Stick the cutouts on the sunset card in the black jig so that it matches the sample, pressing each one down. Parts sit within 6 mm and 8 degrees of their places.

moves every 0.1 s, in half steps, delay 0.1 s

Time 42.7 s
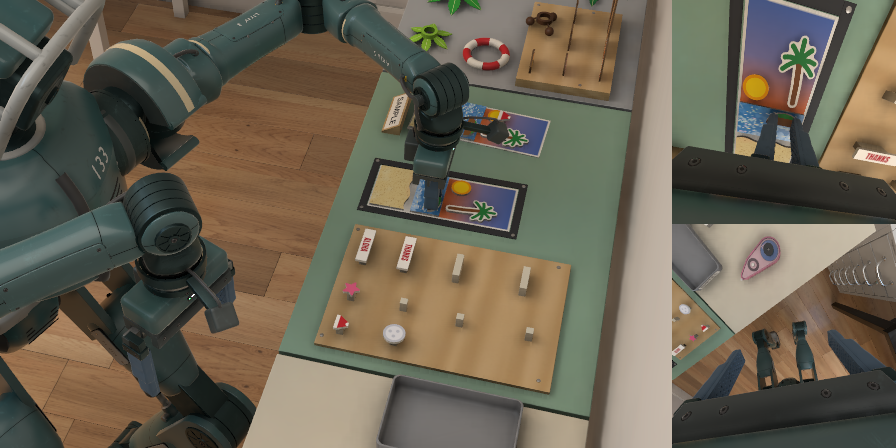C548 R456747429499600500439500421110e388706403 L533807540500600500472500404018e489759601

hold
L500504500
L497492497500500503519
L490478484
L479464467
L467460443
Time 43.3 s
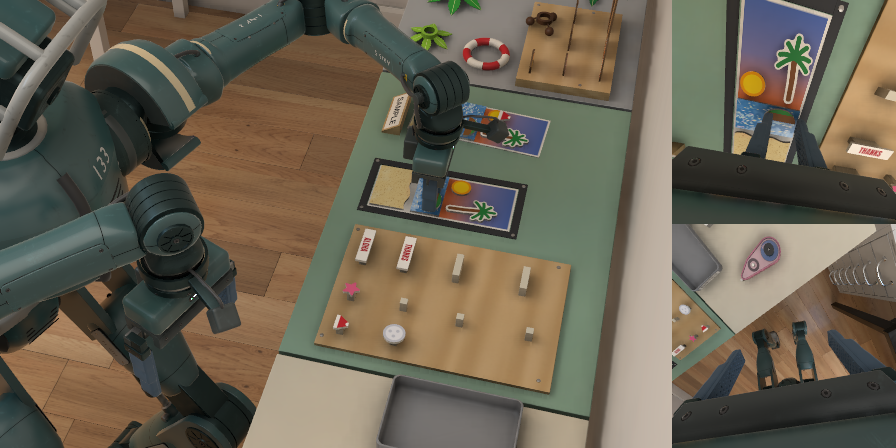C548 R456747429499600500439500421110e388706403 L531804538499600500472500404034e490760600

L456464426
L450472417e539500454
L449480413e542500445
L447490412e542500440
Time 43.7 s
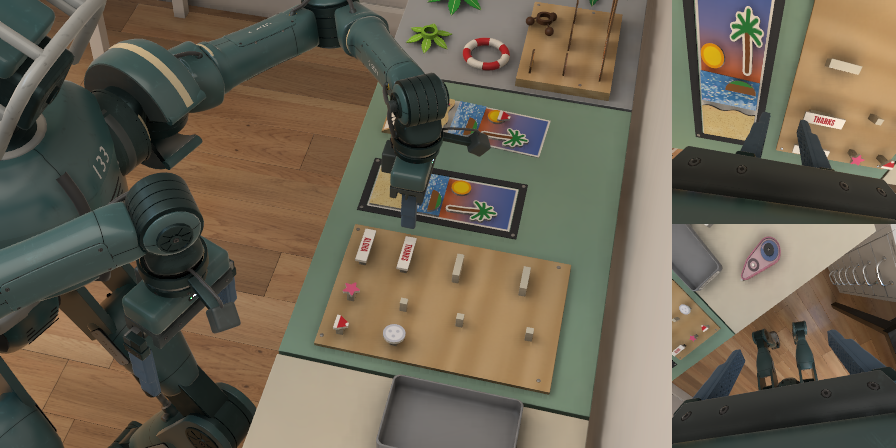C548 R456747429499600500439499421110e388706403 L522797523499600500472500404037e496760593

L446500413
L446502413
L447504412
L447506412
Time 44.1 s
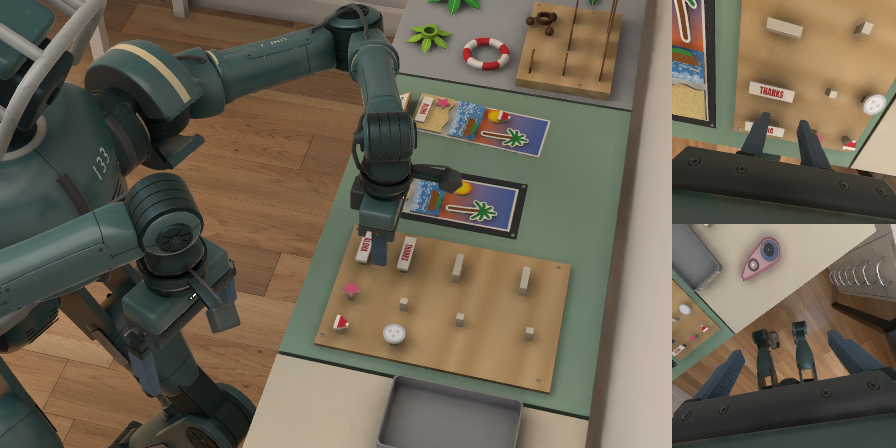C548 R456747429499600500439500421110e388706403 L511797505500600501472500404037e504761580

L447506415
L449504419
L454504425e516492425
L467504443e509480441
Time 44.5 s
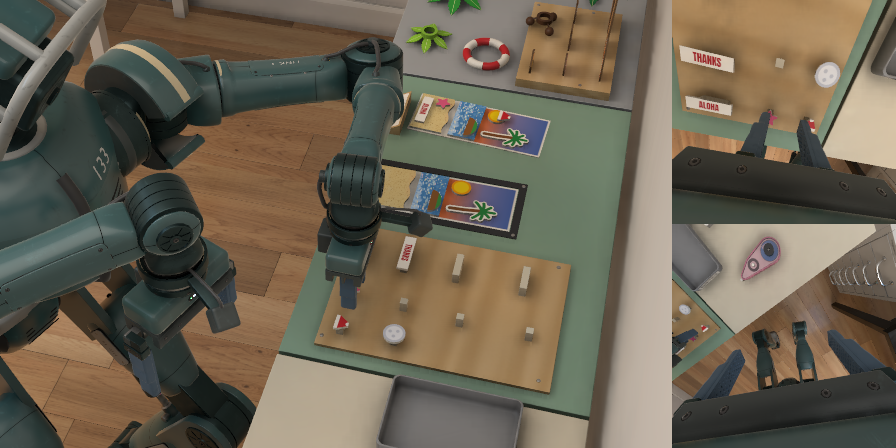C548 R456747429499600500439499421110e388706403 L500798488500600501472501404037e510763562

L478502463e505482462
L489500483
hold
hold
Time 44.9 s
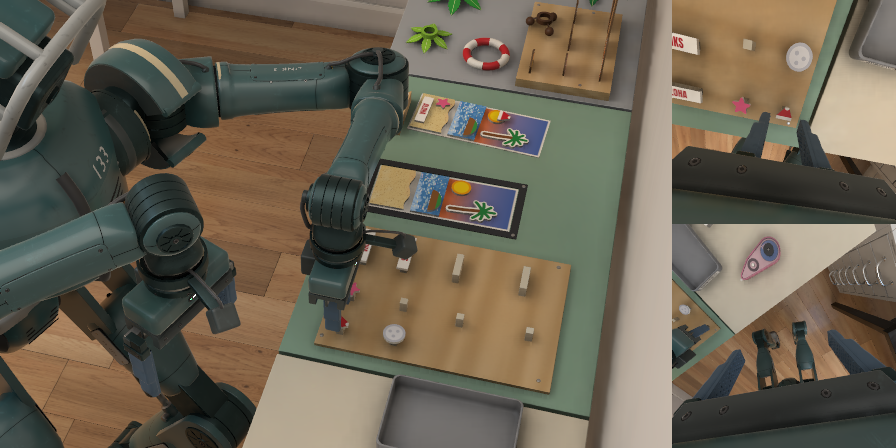C548 R456747429499600500439499421110e388706403 L496798481500600501472501404037e512760553

hold
L501514501500500500494
L501526501
L500526500
L500518500
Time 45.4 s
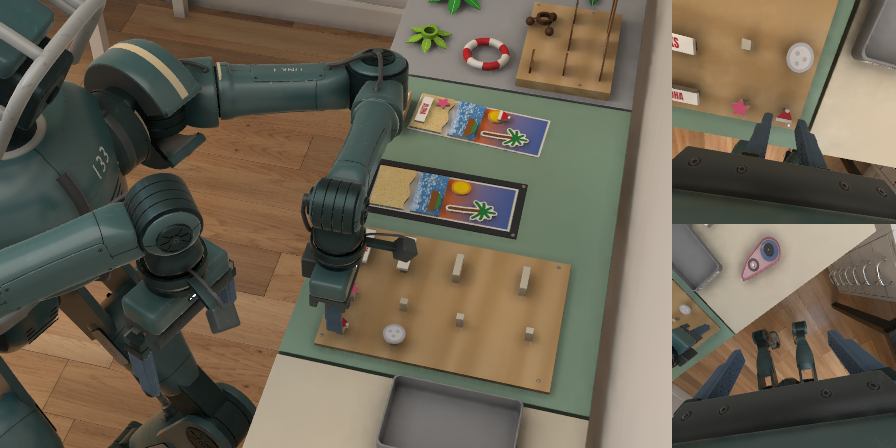C548 R456747429499600500439500421110e388706403 L497800481500600500472500404031e512761553

hold
hold
hold
L500500500500500500487
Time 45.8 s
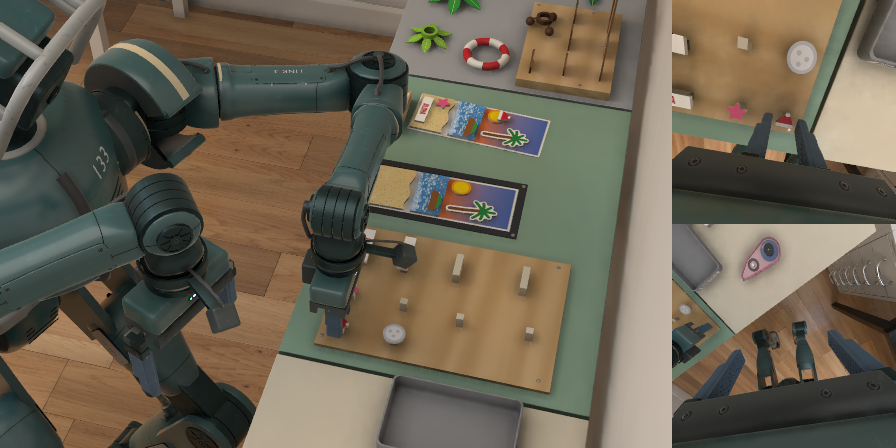C548 R456747429499600500439500421110e388706403 L497803481500600500472500404031e512762554

hold
hold
hold
L500496500
L501490501
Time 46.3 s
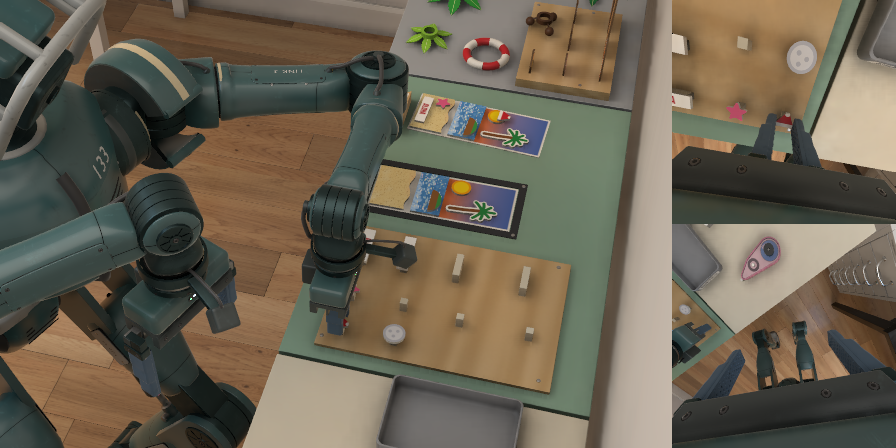C548 R456747429499600500439500421110e388706403 L497803481500600500472500404021e512762554

L508484509
L518478524
L535476547
L552478570
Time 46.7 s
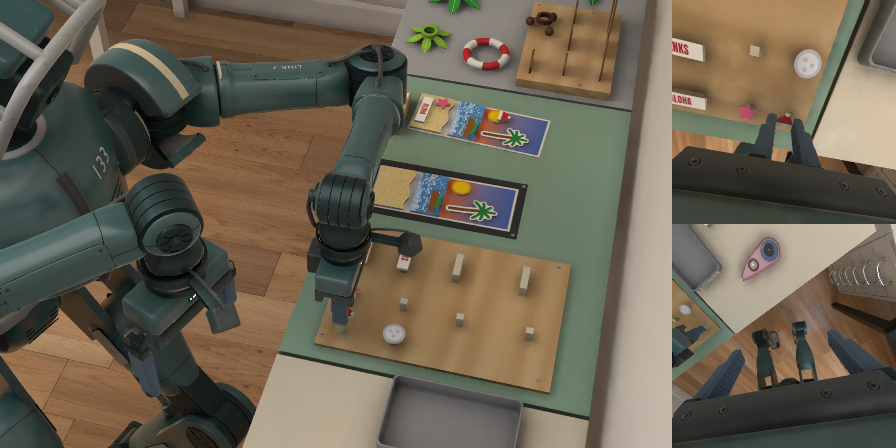C548 R456747429499600500439500421110e388706403 L499799484500600500472500404021e511761556

L563484584
L568492590
L568498590
L568498593
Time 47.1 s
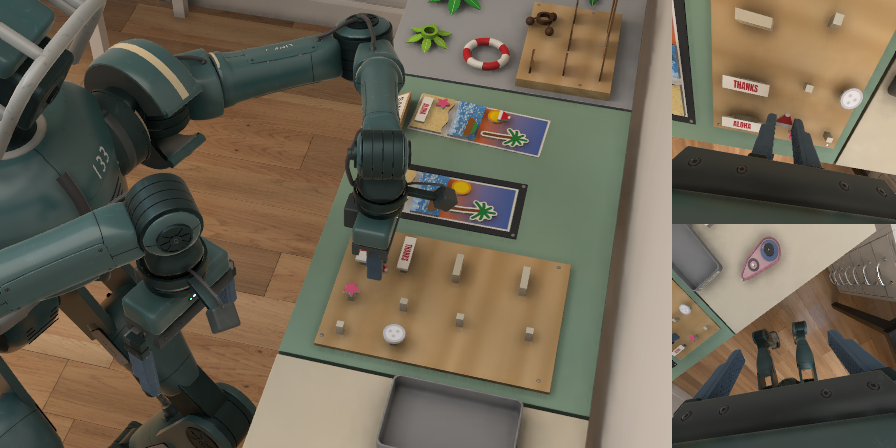C548 R456747429499600500439500421110e388706403 L512797502499600500472500404021e507760572

L568502593
L568506593
L567512591
L567518591
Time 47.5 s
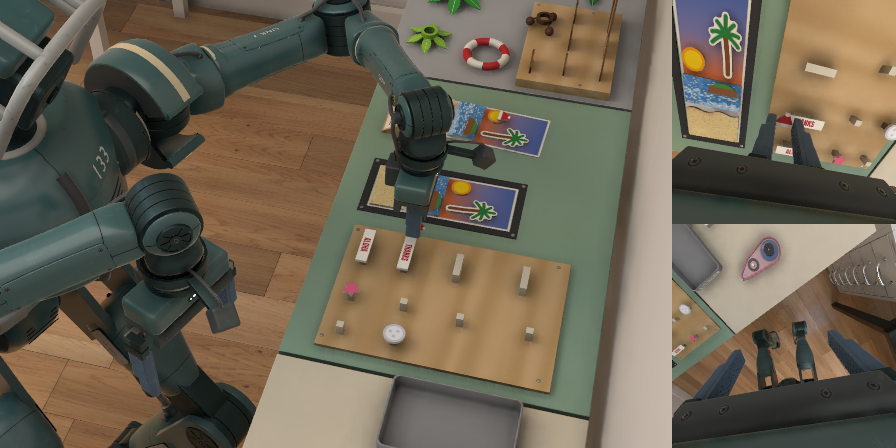C548 R456747429499600500439500421110e388706403 L524797518499600500472500404021e500760587

L568524593
L568526590
L560526581
L549526567
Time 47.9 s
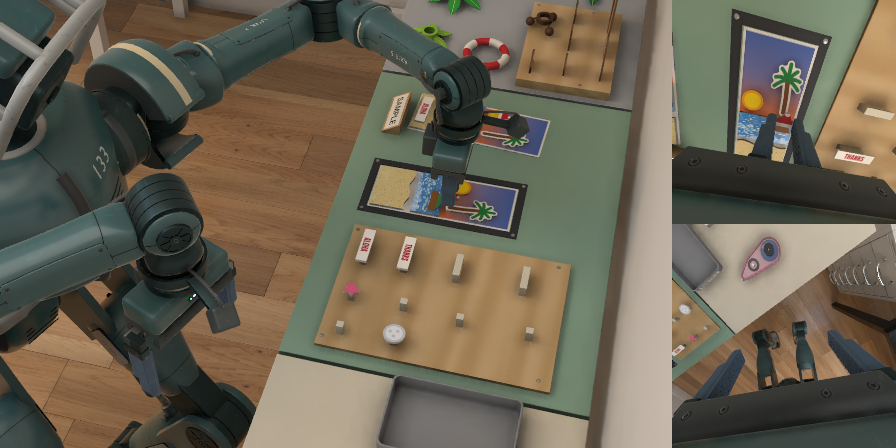C548 R456747429499600500439500421110e388706403 L540802539498600500472499404021e494760596

L533522546
L517514523
L506508509
hold
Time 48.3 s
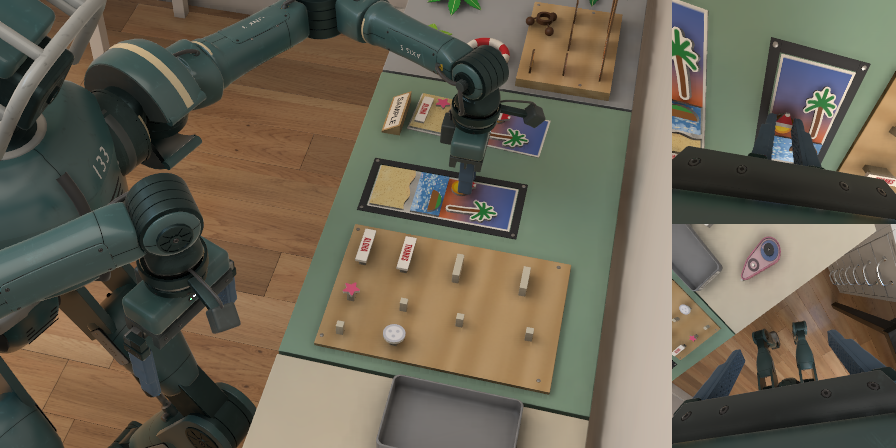C548 R456747429499600500439500421110e388706403 L546806547499600500472499404021e492760598

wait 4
L500500497
hold
hold
hold
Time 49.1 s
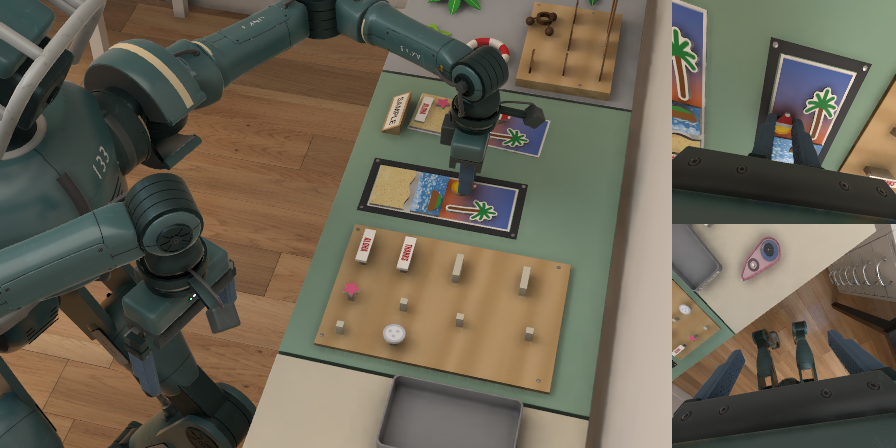C548 R456747429499600500439500421110e388706403 L546806547499600500472500404021e492760598

L500504500
L499508501500498500500
L499508501
L500506500500500500510
L500502500500500500506
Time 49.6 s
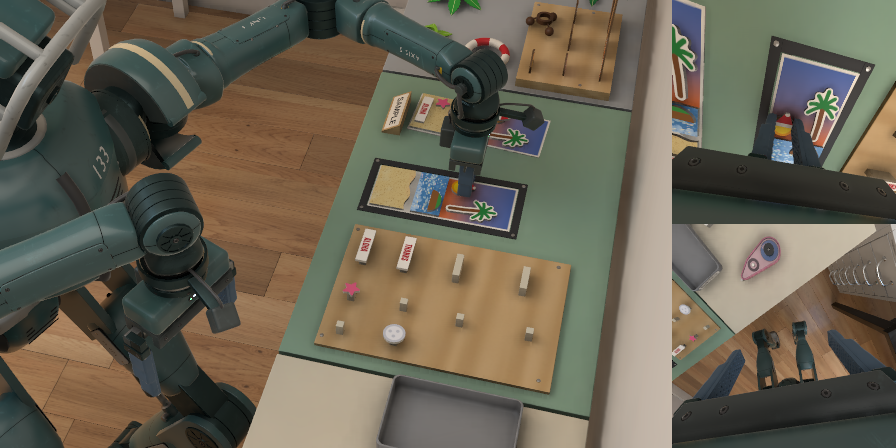C548 R456747429499600500439500421110e388706403 L546808547499600500473500404021e491760598

hold
hold
hold
L500494500
L500486500500500500473
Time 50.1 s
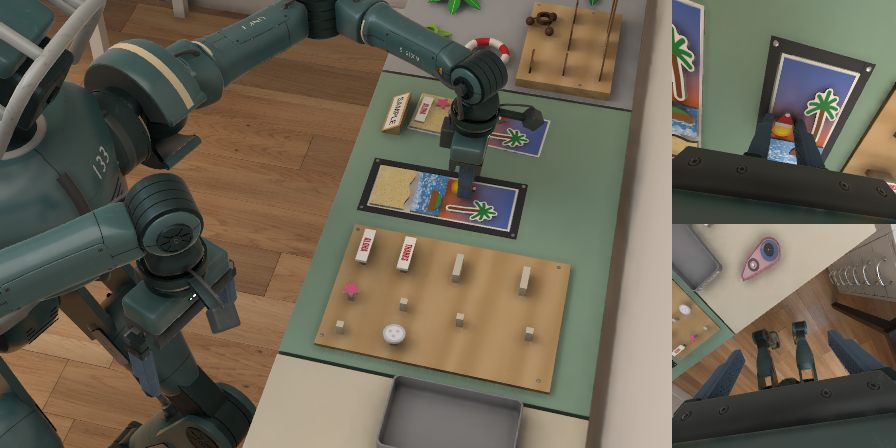C548 R456747429499600500439500421110e388706403 L546808547499600500473500404027e491760599

hold
hold
hold
hold
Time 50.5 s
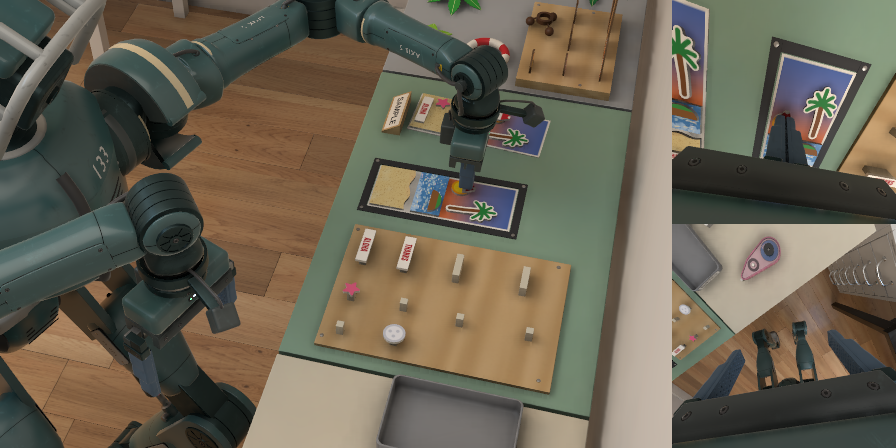C548 R456747429499600500439500421110e388706403 L546806547499600500473500404000e491760598

hold
hold
L500504500
L500510500
L500514500
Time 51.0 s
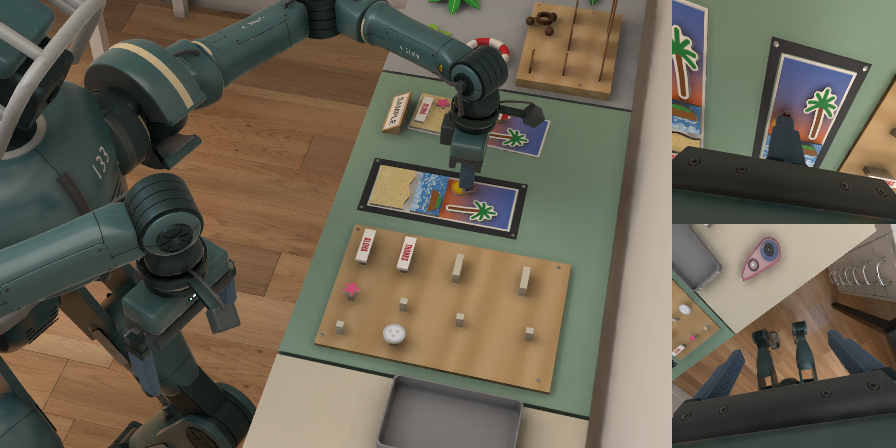C548 R456747429499600500439500421110e388706403 L546806547499600500473500404000e491760598

L500512500
L500512500
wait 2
L500502500
L497492497501500501539
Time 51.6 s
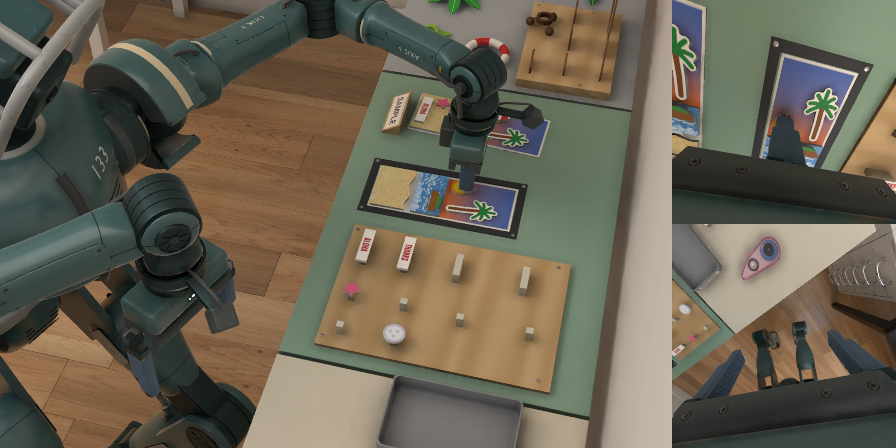C548 R456747429499600500439500421110e388706403 L546807547499600500473500404000e491760599

L486478483500500500500
L472464466
L451462441
L436466423
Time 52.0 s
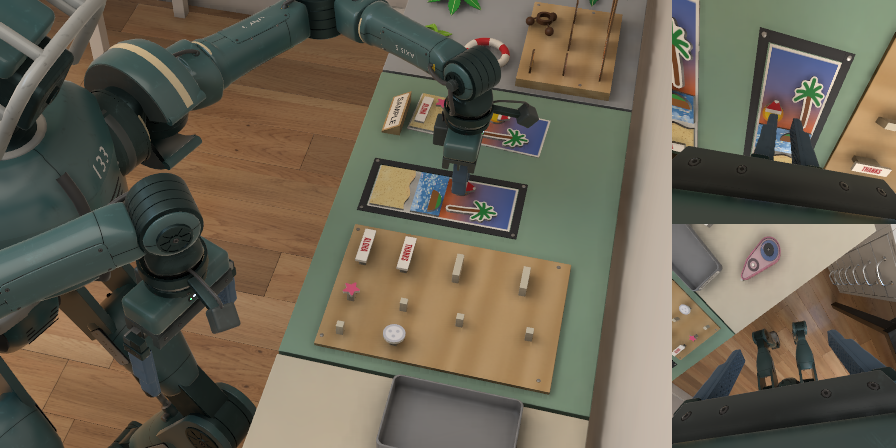C548 R456747429499600500439500421110e388706403 L543803544499600500473500404018e492760598

Re501500501 L428472411e522494473
L423480410
L423492410
L423502410
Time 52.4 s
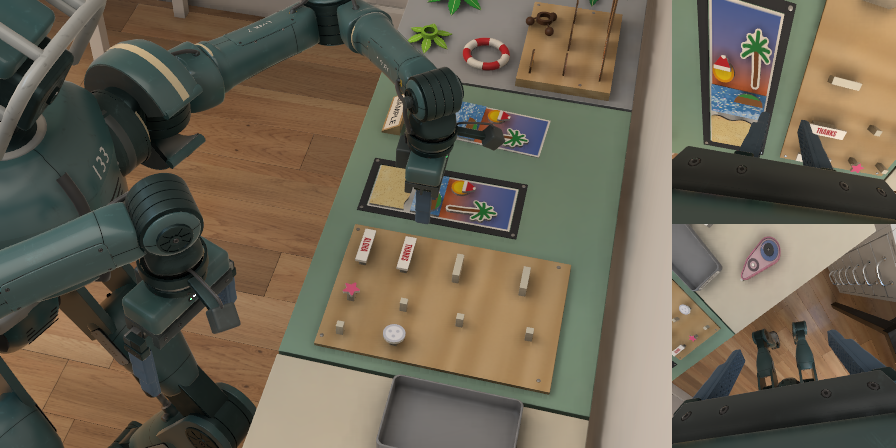C548 R456747429499600500439499421110e388706403 L526797525500600501473501404039e496759593

L423506410
L423506410
L426504413499502501500e536498428
L433504420
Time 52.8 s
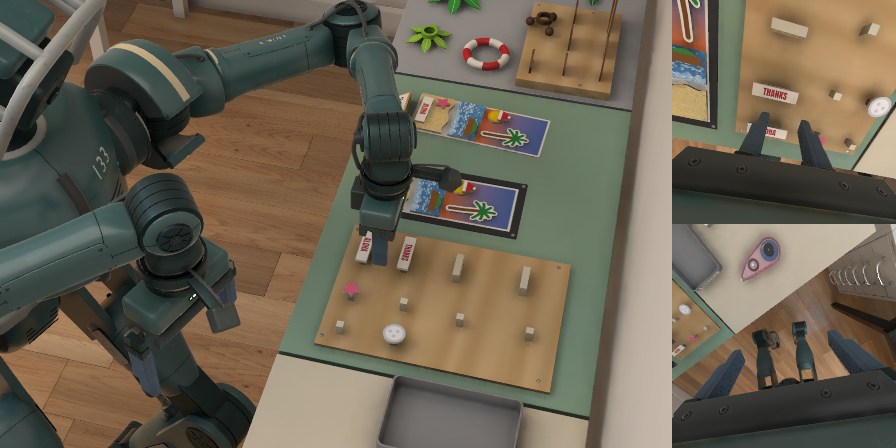C548 R456747429499600500439499421110e388706403 L511798506500600501473501404039e504760581

L448502441
L468502464
L486502483
hold
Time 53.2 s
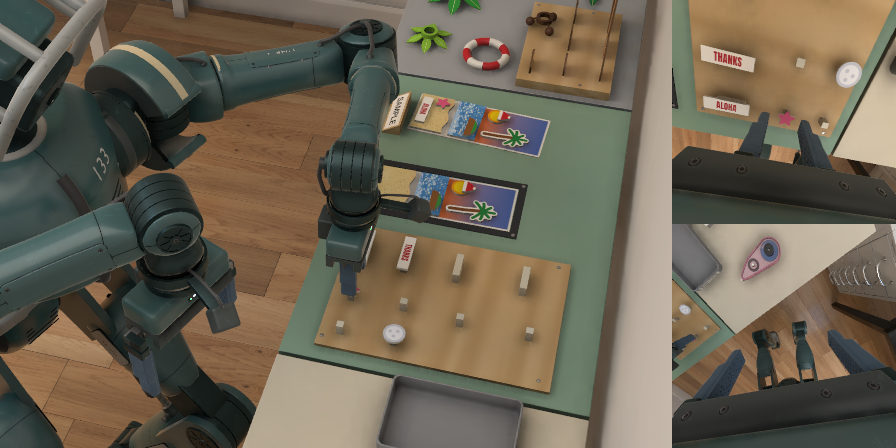C548 R456747429499600500439500421110e388706403 L501798496500600500472500404039e509760569

L500500500
hold
hold
hold
L500512500500500500494
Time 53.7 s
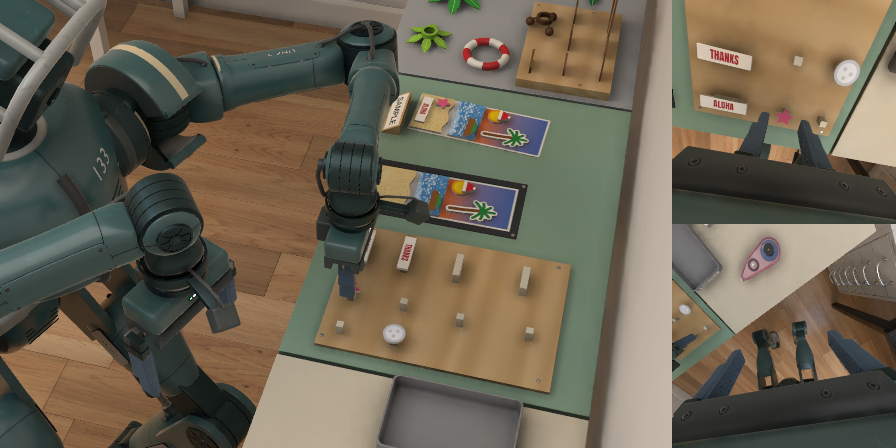C548 R456747429499600500439500421110e388706403 L501798495500600500472500404039e509760568

L501524499
L500526500
L500518500
hold
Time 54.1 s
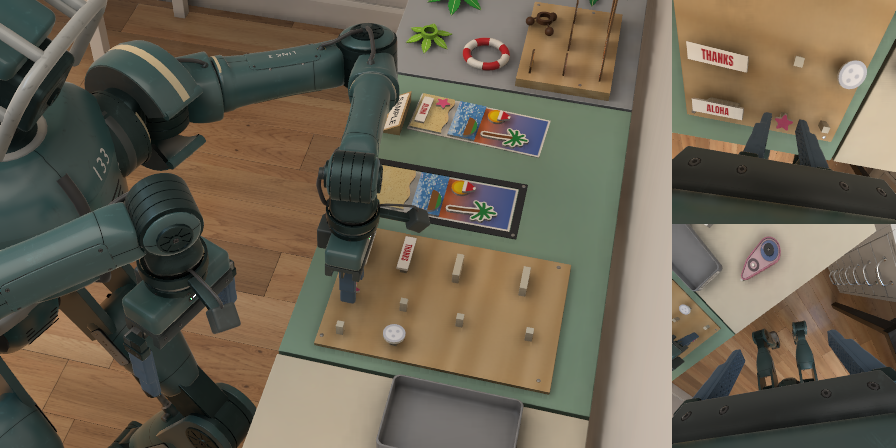C548 R456747429499600500439500421110e388706403 L501802495500600500472500404033e509761569

hold
hold
L500500500501500499486
hold
L500500500500500500500
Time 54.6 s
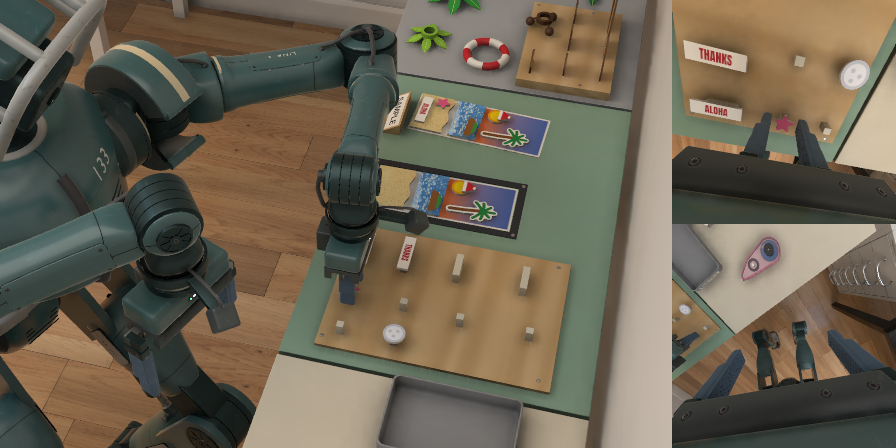C548 R456747429499600500439500421110e388706403 L501803495500600501472501404032e509762569

hold
hold
hold
L500498500
L501492501
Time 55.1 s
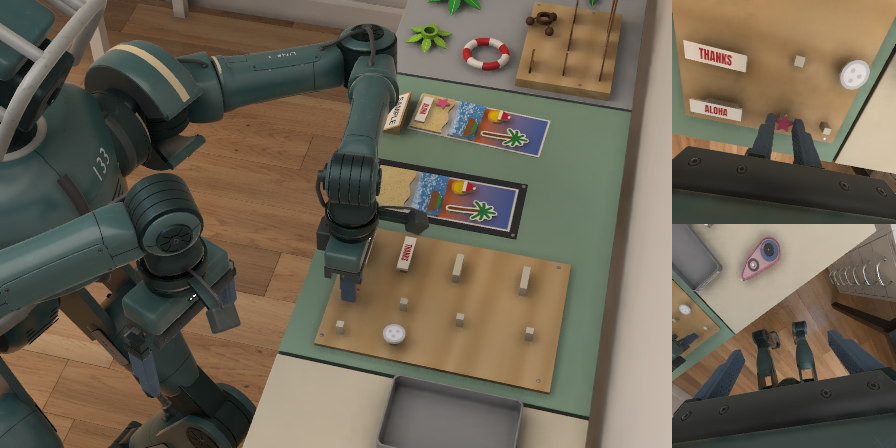C548 R456747429499600500439500421110e388706403 L501803495500600501472500404023e509762569

L504486510
L510482524
L516480548
L526480572
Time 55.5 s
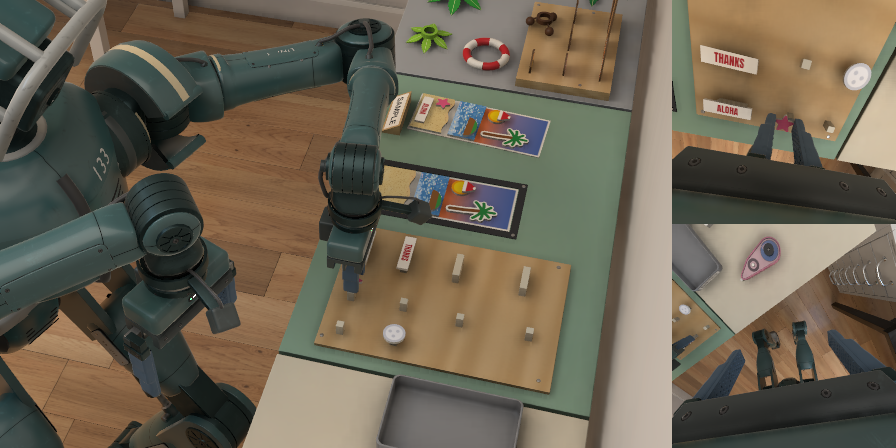C548 R456747429499600500439500421110e388706403 L503800499500600500472500404023e508761571

L532482587
L533486594
L534494595
L534504595
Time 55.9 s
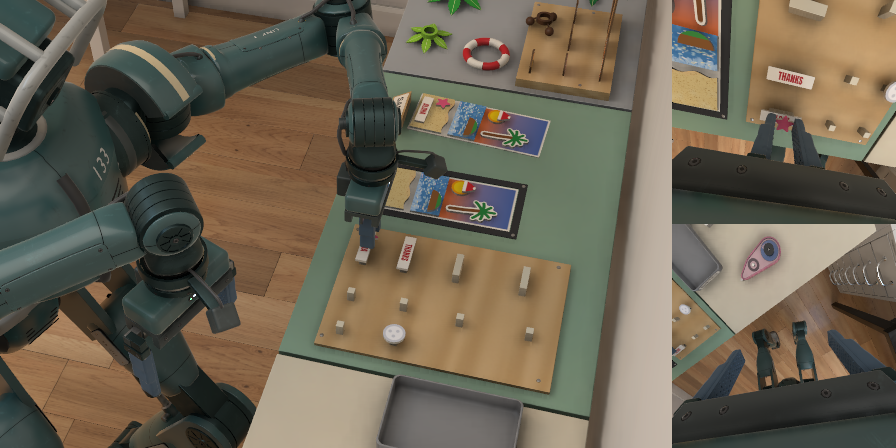C548 R456747429499600500439500421110e388706403 L509797516500600500472500404023e500760587

L534512595
L534518595
L534522595
L534526595
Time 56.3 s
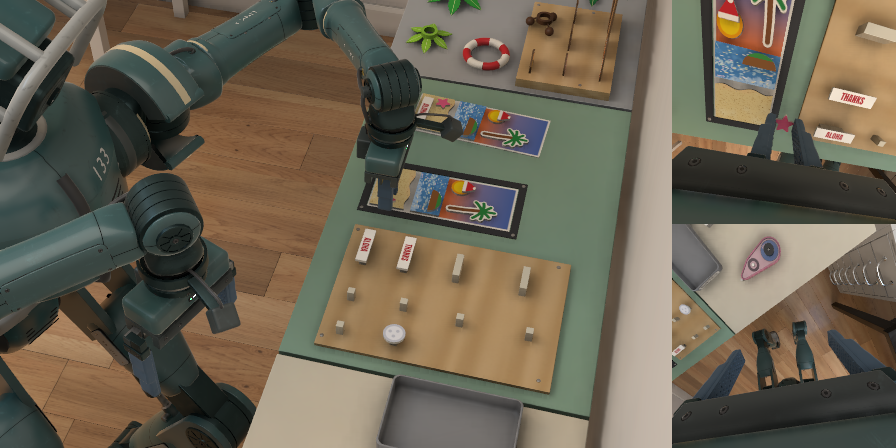C548 R456747429499600500439500421110e388706403 L516800536499600500472500404023e488758602

L532526587
L525524571
L516520548
L508516523
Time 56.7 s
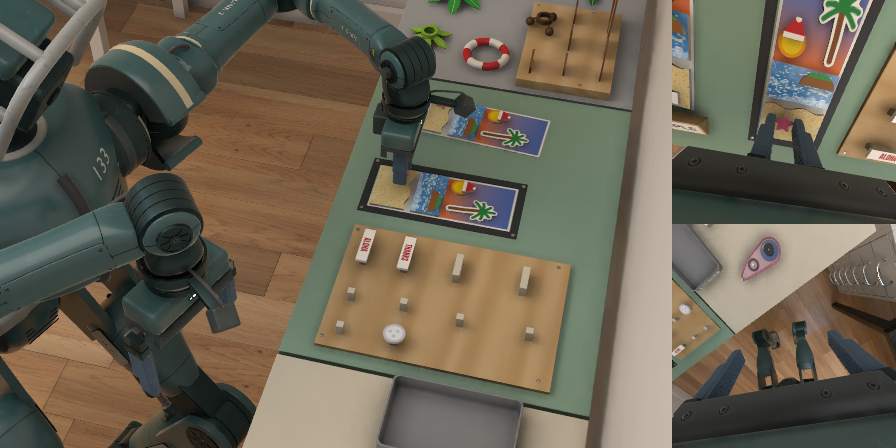C548 R456747429499600500439500421110e388706403 L521804551499600500472500404023e476756611

L504510507
hold
hold
hold
L497504500500498500500
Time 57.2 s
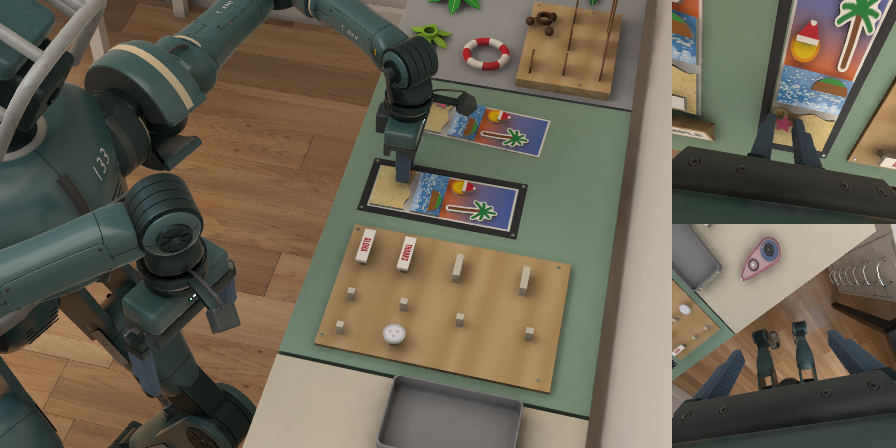C548 R456747429499600500439500421110e388706403 L523807554499600500472500404023e475756612

L496508499
L499508499
L500504500500500500510
L500502500500500500506
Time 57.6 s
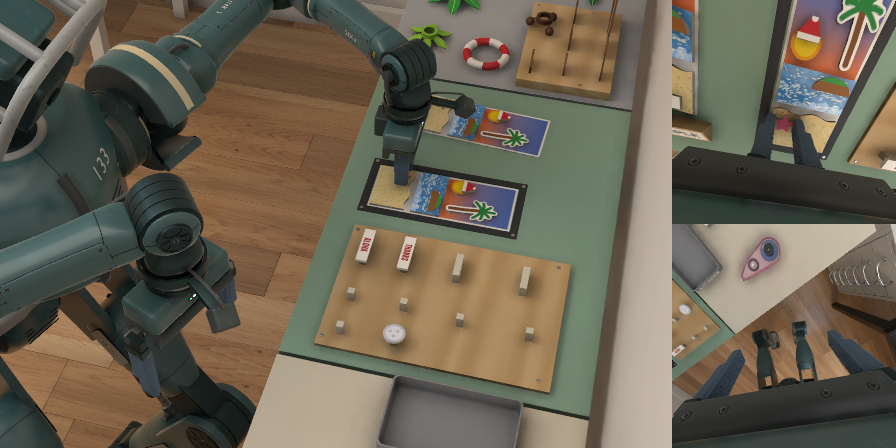C548 R456747429499600500439500421110e388706403 L522808554499600500473500404023e475756612

hold
hold
hold
L500492500
L500486500500500500471
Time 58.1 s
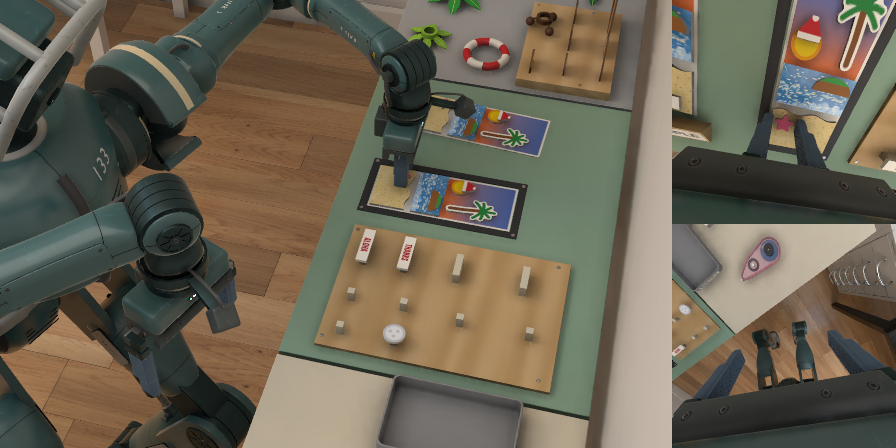C548 R456747429499600500439500421110e388706403 L522808554499600500473500404029e475756612

hold
hold
hold
hold
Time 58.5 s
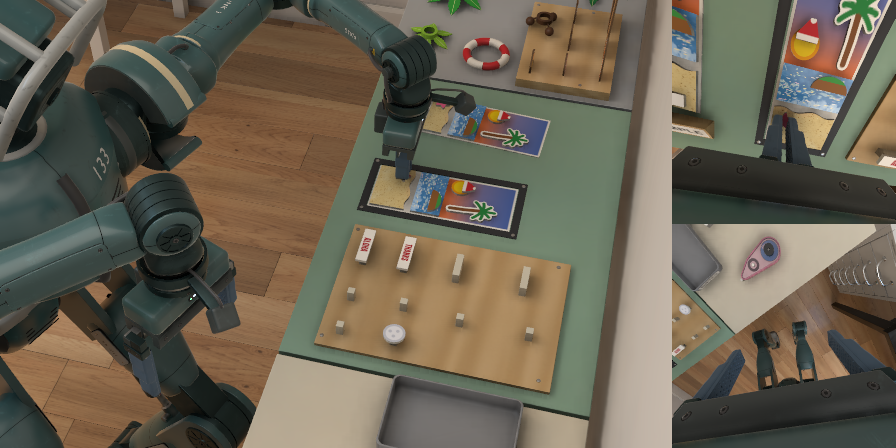C548 R456747429499600500439500421110e388706403 L522806554499600500473500404002e475756612

hold
hold
L500504500
L500510500
L500514500
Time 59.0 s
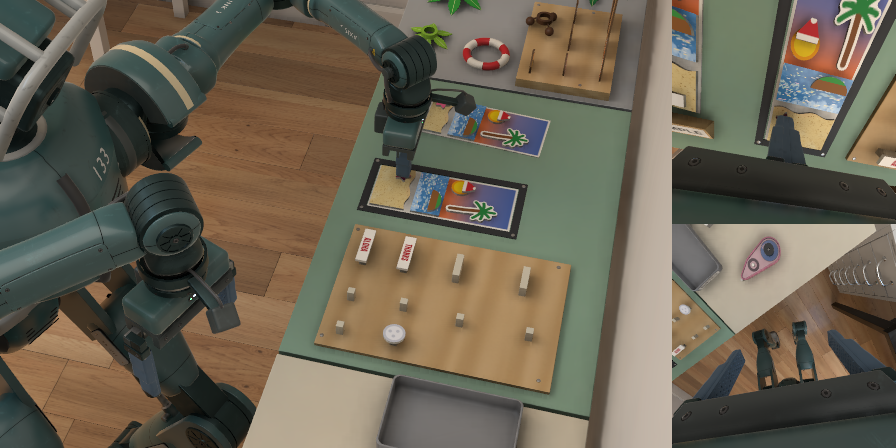C548 R456747429499600500439500421110e388706403 L522806554499600500473500404000e475756612

L500512500
L500512500
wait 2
L499502499
L499492496500500500540
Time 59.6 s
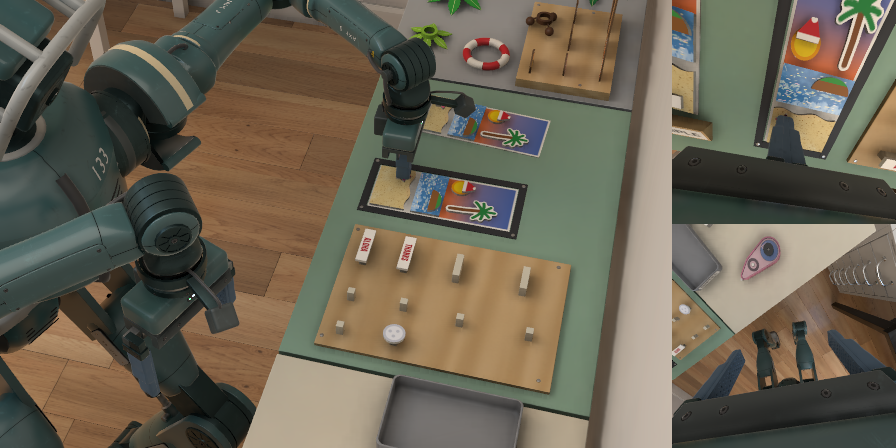C548 R456747429499600500439500421110e388706403 L522807554500600500473500404000e475756612

L492478480500500500540
L483466460500500500540
L474464433499500501540
L466468410499500501540
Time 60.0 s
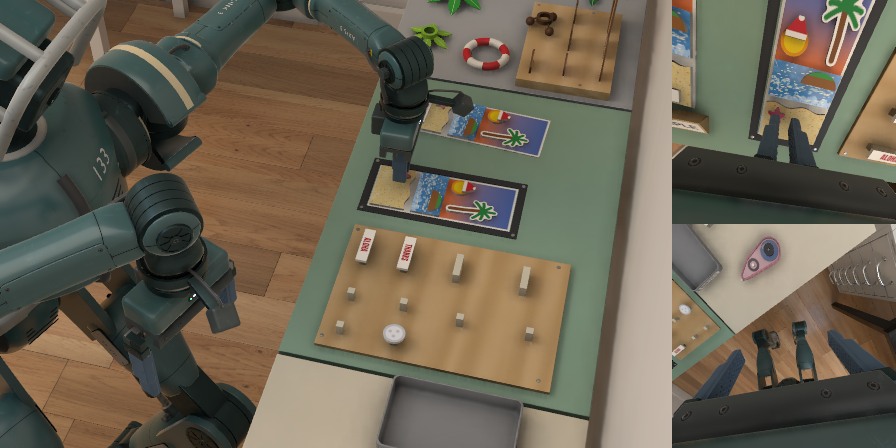C548 R456747429499600500439500421110e388706403 L520803550500600500473500404018e477756611

L460476399500502500540
L459486398500502500539e569510439
L459496401e566506433
L461502409e560504433
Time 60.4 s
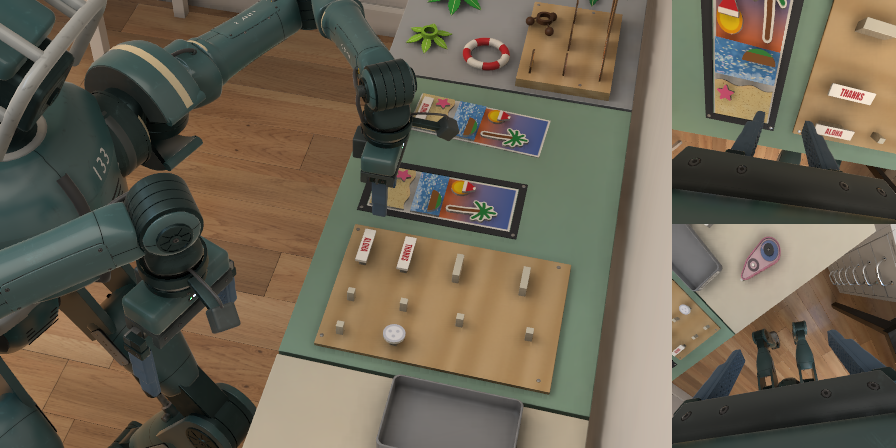C548 R456747429499600500439499421110e388706403 L514798534500600500472500404049e489759601

L471504430e544502445
L482502456
L492500480
hold
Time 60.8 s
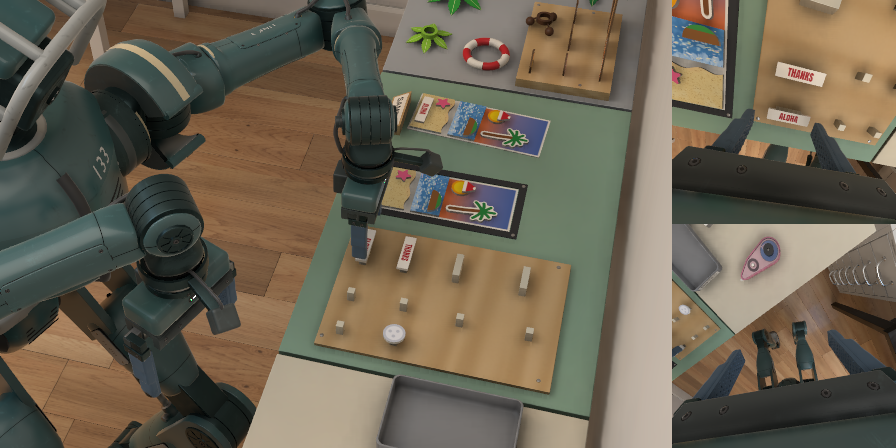C548 R456747429499600500439500421110e388706403 L507798516500600501472500404075e499759589

hold
hold
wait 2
L501502501
hold
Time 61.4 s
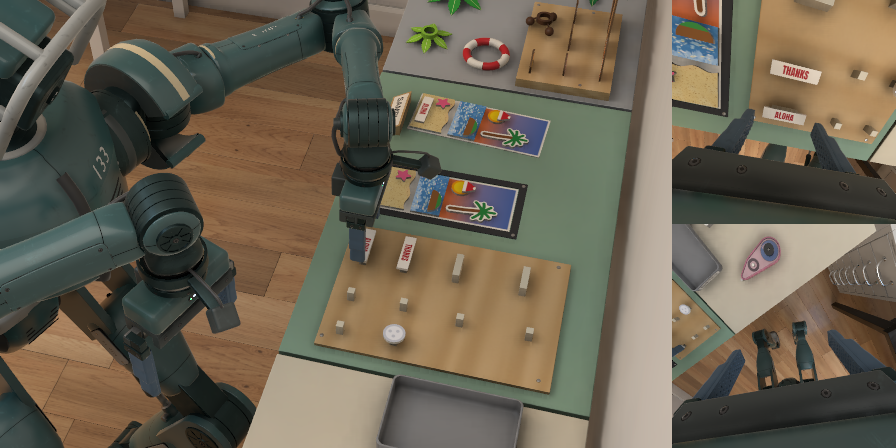C548 R456747429499600500439500421110e388706403 L506798515500600500472500404075e499759589

hold
hold
L500512500500500500494
L499522499
L499524499
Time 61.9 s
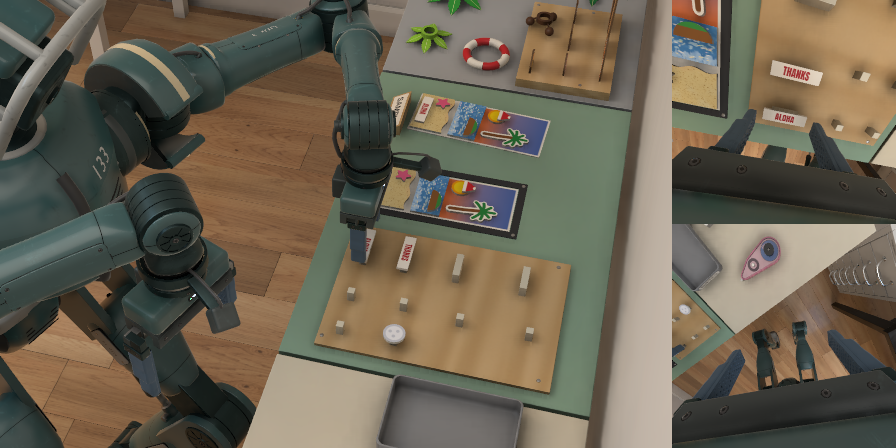C548 R456747429499600500439500421110e388706403 L506800516500600500472500404069e499759589

L499516499
L500508500
hold
hold
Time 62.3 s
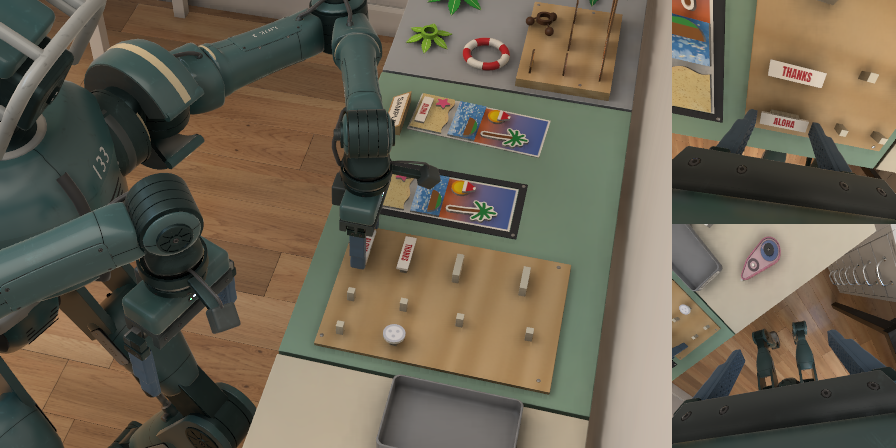C548 R456747429499600500439500421110e388706403 L506803515500600500472500404069e499760589

L500500500500500500487
hold
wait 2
L500496500
L501490501
